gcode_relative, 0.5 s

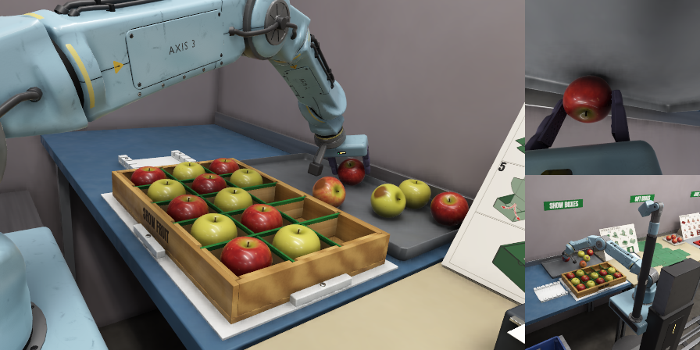R 805 256 39, 51 11 -85, -51 83 -20, 64. Base. Camera 106 -357 299, 58 75 -30, 80 -59 8

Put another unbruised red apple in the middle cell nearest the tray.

G91 G1 X-15.7 Y-2.7 Z54.2 A-0.5 B3.1 C1.0 S59.6
